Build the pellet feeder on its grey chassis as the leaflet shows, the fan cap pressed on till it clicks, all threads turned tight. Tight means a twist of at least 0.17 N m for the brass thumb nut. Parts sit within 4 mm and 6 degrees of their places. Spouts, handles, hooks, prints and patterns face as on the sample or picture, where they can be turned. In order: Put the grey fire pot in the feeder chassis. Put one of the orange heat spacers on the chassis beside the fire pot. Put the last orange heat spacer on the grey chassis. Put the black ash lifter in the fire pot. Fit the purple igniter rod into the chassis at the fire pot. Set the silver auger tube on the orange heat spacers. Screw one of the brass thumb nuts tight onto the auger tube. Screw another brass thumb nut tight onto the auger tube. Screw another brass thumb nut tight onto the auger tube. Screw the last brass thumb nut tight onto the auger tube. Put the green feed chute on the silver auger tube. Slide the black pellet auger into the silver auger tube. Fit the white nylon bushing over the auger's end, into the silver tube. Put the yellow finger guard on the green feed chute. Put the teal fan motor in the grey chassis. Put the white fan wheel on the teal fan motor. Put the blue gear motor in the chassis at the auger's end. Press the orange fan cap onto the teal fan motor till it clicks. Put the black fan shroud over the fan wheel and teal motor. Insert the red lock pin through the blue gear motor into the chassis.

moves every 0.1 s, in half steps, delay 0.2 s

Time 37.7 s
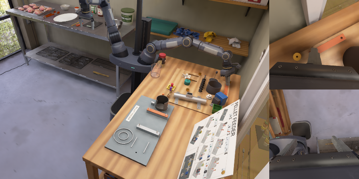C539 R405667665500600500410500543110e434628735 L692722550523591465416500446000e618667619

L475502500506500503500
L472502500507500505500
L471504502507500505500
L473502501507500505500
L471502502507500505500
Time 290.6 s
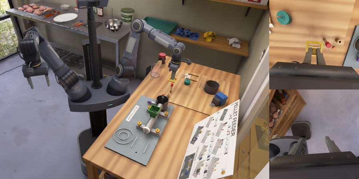C539 R382667455500600500405500468070e355628526 L578699536500600500455500411014e513623575

L453476400500448500500
L453482396498446501500
L452486394498446501500
L453486396498446501500
L452486394498444501500
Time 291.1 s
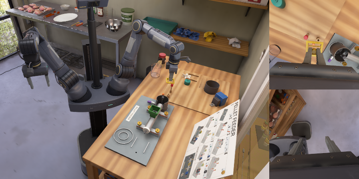C539 R382667455500600500405500467070e355628526 L568689513501600500494500400014e515623572

L454486397498444501500
L451486397498444501500
L452486398500446500500
L453486400500446500500
L454486397498446501500
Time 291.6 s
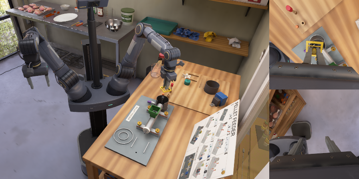C539 R382667455500600500405500467070e355628526 L556686486500600500542500409014e521623557

L453488400497446499500
L451490401500446500500
L449496405500446500500
L448504412498450501500
L461520439497464499500
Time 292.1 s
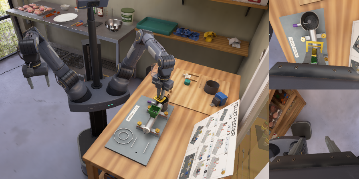C539 R382667455500600500405500467070e355628526 L544683459500600500579501438014e521626536

L482532471497482499500
L496526493
L501510502500498500500
hold
hold
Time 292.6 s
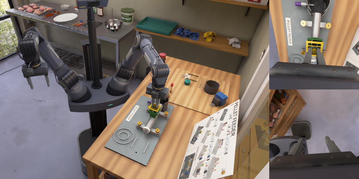C539 R382667455500600500405500467070e355628526 L538688448500600499590500457014e519629525

hold
hold
R502498503
L502500503
hold
L502498503
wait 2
L499506503
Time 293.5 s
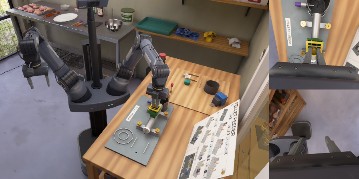C539 R382667455500600500405500467070e355628526 L538688448500600500590500457014e519629524

L500514504501500502500
L500518504
L499516503
hold
hold
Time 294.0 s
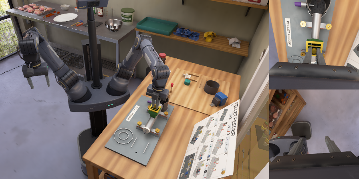C539 R382667455500600500405500467070e355628526 L538691449499600500590501457014e519629524

L501500502
hold
hold
hold
L499500503500502500514
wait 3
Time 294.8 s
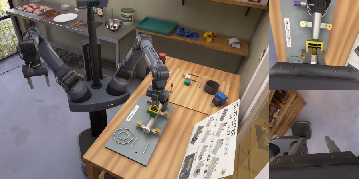C539 R382667455500600500405500467070e355628526 L538692448499600500590501457014e519629524

hold
hold
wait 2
L501476502
L503454505500498500536
L514446524
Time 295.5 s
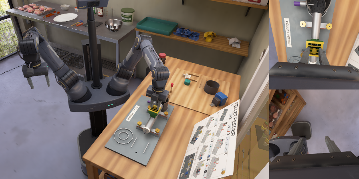C539 R382667455500600500405500467070e355628526 L538692449499600500590501456028e519629524

L530456545500498500500
R500498504 L548478569500496500500
L561500585500494500500
L565514592500494500500
L566518594500494500500
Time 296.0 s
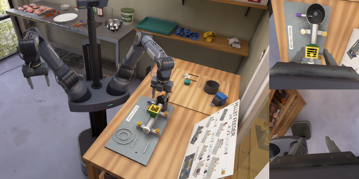C539 R382667455500600500405500467070e355628526 L545683458499600500591501459064e520627531

L565518594500494500500
L565518594500494500500
L565518594499494498500
L565518592499494498500
L566518594502494499500
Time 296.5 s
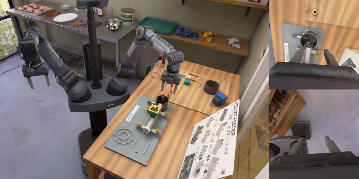C539 R382667455500600500405500467070e355628526 L562687482499600500593501463064e522624548

L564516593502494499500
L565518594500494500500
L565518594500494500500
L566518594
L565516592499496498500
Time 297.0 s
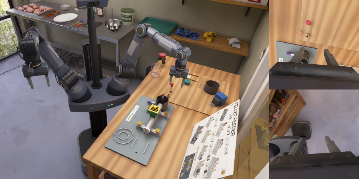C539 R383667455500600500405500467070e355628526 L579692505500600499595500468064e522624557

L564516590499494498500
L564518593502492499500
L563518591502494499500
L564518590500494500500
L564518590499494498500
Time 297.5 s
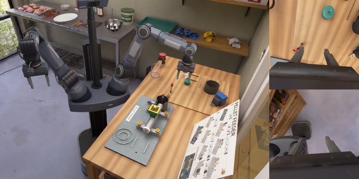C539 R383667455500600500405500467070e355628526 L595697529500600500596500473064e523624558

L562524589
L553540578501496497500
L541558562500496500500
L526562538500496500500
L509550516
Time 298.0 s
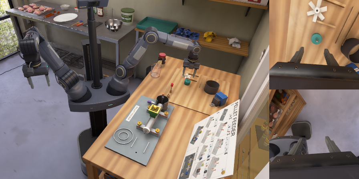C539 R383667455500600500405500467070e355628526 L611705550501600500597499477064e533629552

L500528504
L498510501
hold
hold
hold
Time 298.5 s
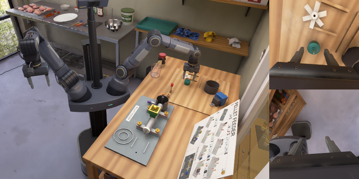C539 R383667455500600500405500467070e355628526 L613714554500600500598500479064e538633550

hold
L497498499
L495498498
hold
L498498501
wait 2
L499514503
L499530503
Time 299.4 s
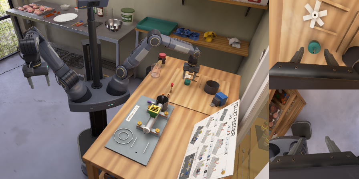C539 R383667455500600500405500467070e355628526 L613714553500600500598499478064e538632550

L499536503
L498532501
L498518501
L498506501
hold
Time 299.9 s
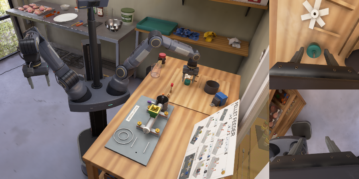C539 R383667455500600500405500467070e355628526 L613720554500600500598500478064e540634549

hold
L498498501500500500460
L498498501500500500460
L498498501500500500460
hold
L499498503500500500460
L499498503500500500460
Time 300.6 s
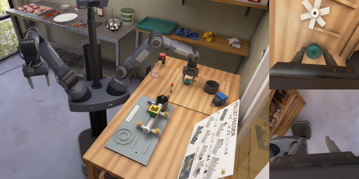C539 R383667455500600500405500467070e355628526 L613721554500600500598500478051e540634549

L499496503500500500490
L498484501500500500490
L498470501499500498490
L498464501
L497466502
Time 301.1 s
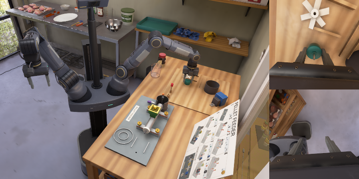C539 R383667455500600500405500467070e355628526 L613720554500600500598500478045e540634549

L498478501
hold
L498496501
hold
hold
hold
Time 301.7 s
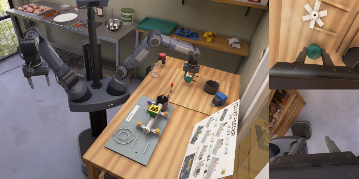C539 R383667455500600500405500467070e355628526 L613715554501600499598499478045e538632550

B500500497
B500500490
B501501478
B502501465
B502502453
B502502444
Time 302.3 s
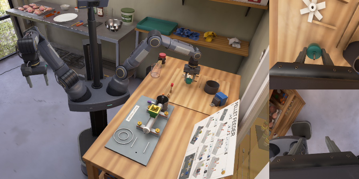C539 R379667458500600500404500471070e354628528 L613715547501600499597499474045e538632548

B502502434
L498498501502500499500 B503502428
B503502424
L498498501500500500500 B503502419
B503502418
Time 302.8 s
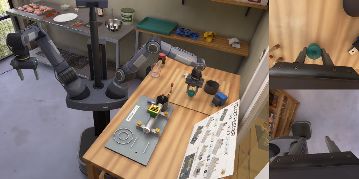C539 R360667472500600500400500493070e352628545 L609715507501600500589499454045e536632526

L497496504 B503503417
B503503419
B502502425
B502502430
B502502439
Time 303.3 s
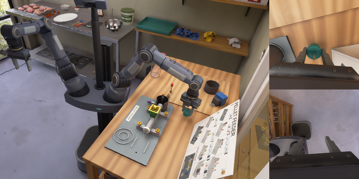C539 R342667497500600500402500522070e355628569 L590715460500600500572499430045e526632498

B502502449
B502501458
B501501469
B501501483
hold
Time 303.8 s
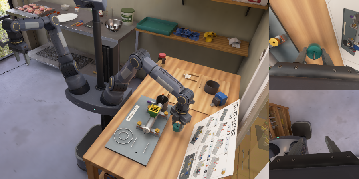C539 R334667515500600500408500540070e361628585 L570715432500600499557499418045e513632481

hold
hold
hold
L485476502
L469452499
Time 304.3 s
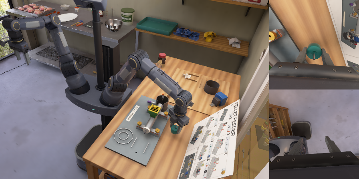C539 R333667517500600500409500542070e362628587 L568715429500600499556499417045e511632478

L453426499
L443412497
L434404496
L428412495
L414442493
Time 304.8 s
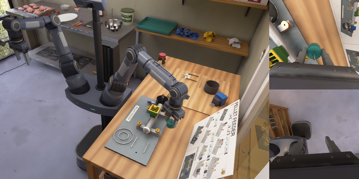C539 R333667517500600500409500542070e362628587 L558700428501600499556499417045e508628486

L397476492
L389512491
L394530491
L397540492
L398544493
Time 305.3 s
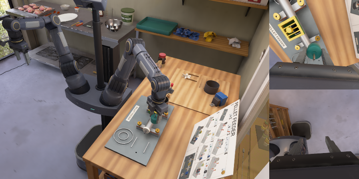C539 R333667517500600500409500542070e362628587 L534692425501600499556499417045e506623498

L397552492
L406556491500498500500
L408562492
L416564494
L436552497
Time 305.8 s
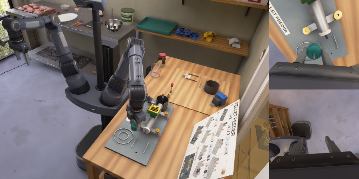C539 R333667517500600500409500542070e362628587 L508706423501600500556499417045e506623498

L455536498
L475516500
L492504502
hold
hold
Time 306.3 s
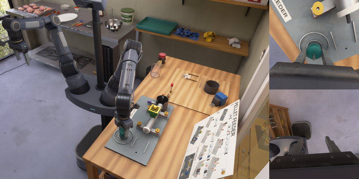C539 R333667517500600500409500542070e362628587 L495716422501600500556499417045e503624492

hold
hold
L503496501
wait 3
L501506502503500498500
L502516503505500497500
L501520502
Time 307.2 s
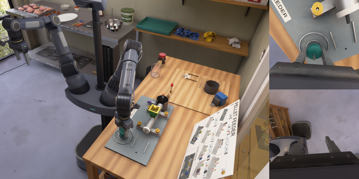C539 R333667517500600500409500542070e362628587 L495716421500600500556499417045e503624492

L501518502
hold
hold
hold
L500500504500500500513
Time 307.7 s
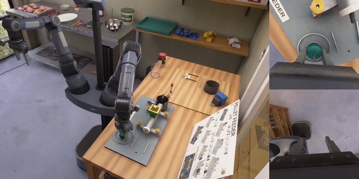C539 R333667517500600500409500542070e362628587 L496720421502600502556501417045e501625489

hold
hold
hold
L501500502
hold
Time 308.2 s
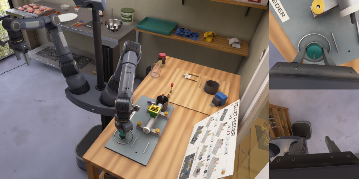C539 R333667517500600500409500542070e362628587 L496721422502600502556500417058e501624489

hold
hold
L501478502
L500456500
L500438500
L501428502500500500478
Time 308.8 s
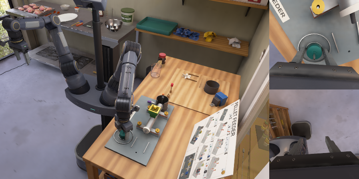C539 R333667517500600500409500542070e362628587 L496720422502600502556501417058e502624489

L509414500500496500500
L518402499500492500500
L524404498500488500500
L526410497500488500500
L523428496500490500500
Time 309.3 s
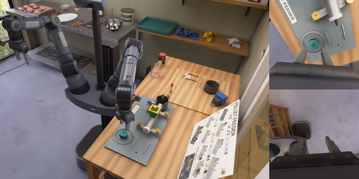C539 R333667517500600500409500542070e362628587 L497700421502600502559500419036e504623496

L517450497500494500500
L509474500500496500500
hold
hold
hold
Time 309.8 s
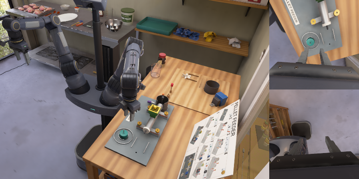C539 R333667517500600500409500542070e362628587 L502684420501600501564500424036e505623497

hold
hold
L499500503
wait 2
L501500502
hold
B499500501
B492500511
B479499528
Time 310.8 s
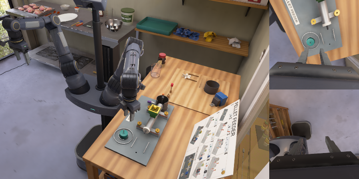C539 R333667517500600500409500542070e362628587 L502684420501600502565500424036e505623497

B466498546
B459497555
B460497555
B468497543
B481498526
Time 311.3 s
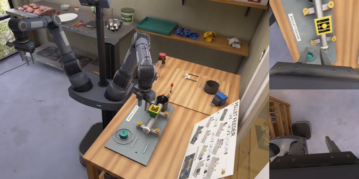C539 R344667517500600500404500529070e363628590 L524684443501600502574500433036e515623516

B490500515
B486502522
B472504539
B461505552
B458505555
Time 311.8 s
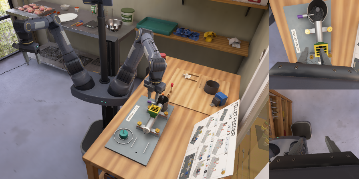C539 R351668515500600500402500520070e363628591 L537684459501600503581500441036e522623534

B464504548
B477503532
B489503517
B490506517
B480512532
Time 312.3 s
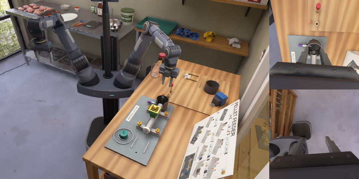C539 R367667519500600500400500504070e366628594 L560684493501600502589500454036e532623564

B468517549
B462519557
B466518551
B476513537
B488507519
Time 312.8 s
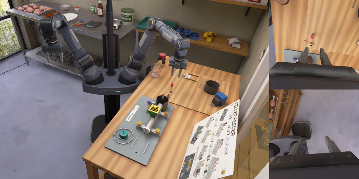C539 R385667520500600500401500490070e373628595 L580684522500600502594500467036e541623586

B492506515
B486512528
B475520546
B468525556
B468525555
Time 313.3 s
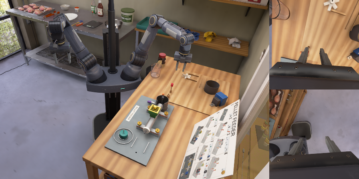C539 R397668519500600500402501480070e379628594 L590684540501600503597500477036e547623603

B475520545
B486512526
hold
hold
hold
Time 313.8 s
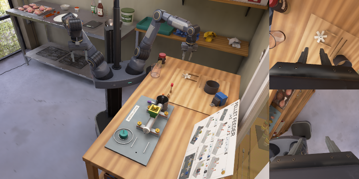C539 R419667527500600500406500466070e390628596 L607684576500600502600500491036e554623632

hold
hold
hold
hold
L499502503
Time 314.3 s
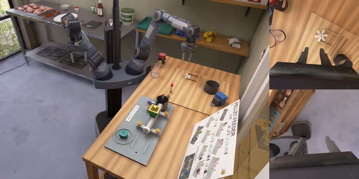C539 R418667525500600500406500466070e390628596 L607684575500600502600500491036e554623631

L507522505500496500500
L514548508500492500500
L525576511497488499500
L528594514497486499500
L532602516497484499500
L531600515497482499500
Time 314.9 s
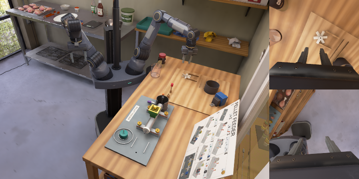C539 R418667525500600500406500466070e390628596 L609693576500600502600500496036e555623630

L526578513499486498500
L518558511499490498500
L508528507
hold
hold
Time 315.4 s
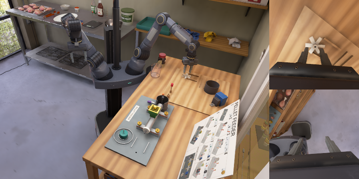C539 R418667525500600500406500466070e390628596 L616715579500600501600500509036e560625623

hold
hold
L498510501
L498522501
L499526503
L501522502
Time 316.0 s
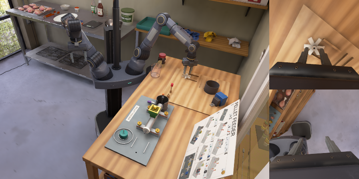C539 R418667525500600500406500466070e390628596 L617717579501600500600499509036e560626622

L499512503
L499504503
hold
hold
L498500501500500500465
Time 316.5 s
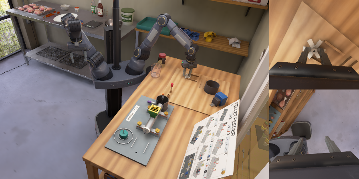C539 R418667525500600500406500466070e390628596 L617722579500600500600500509036e561626620

hold
hold
hold
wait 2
L498494501
L497478502
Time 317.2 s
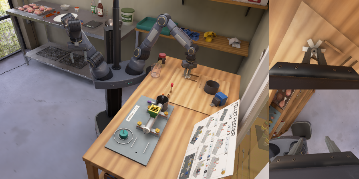C539 R418667525500600500406500466070e390628596 L617722579500600500600500509018e561626620

L493456499498502501500
L486430496500508500500
L477410492500512500500
L472400491500514500500
L471396489500516500500
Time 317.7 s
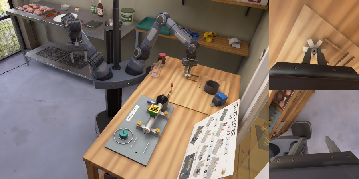C539 R418667525500600500406500466070e390628596 L616714578500600500600500507018e559625623

L471396489500516500500
L472402491500514500500
L477422492500510500500
L484446495500508500500
L492472498
